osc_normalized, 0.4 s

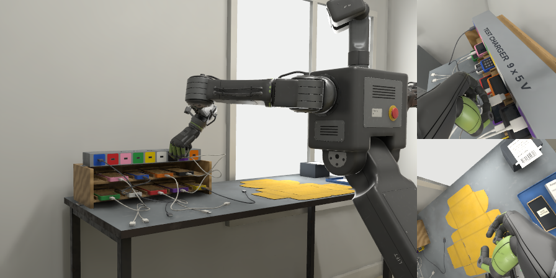R 471 -421 265, -3 91 -42, 55 -33 -77, 8, tips 17 30 107, 18 64 108, 6 44 74, -10 40 66, -21 39 59. L 593 304 148, 29 -12 -95, 2 -99 13, 0, tips 18 -40 106, 20 -49 107, 7 -46 62, -10 -44 55, -22 -42 50. Base. Camera -742 1110 303, 82 -58 -5, -58 -82 1

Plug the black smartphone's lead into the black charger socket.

[0.000, 0.000, 0.000, 0.000, 0.000, 0.000, 0.82, 0.000, 0.000, 0.000, 0.000, 0.000, 0.000, 0.000, 0.000, 0.000, 0.000, 0.000, 0.000, 0.000, 0.000, 0.000, 0.046, -0.003, 0.004, -0.078, -0.058, 0.000, 1.00, 0.000, 0.000, 0.000, 0.000, 0.000, 0.000, 0.000, 0.000, 0.000, 0.000, 0.000, 0.000, 0.000, 0.000, 0.000, 0.000, 0.000, 0.000]
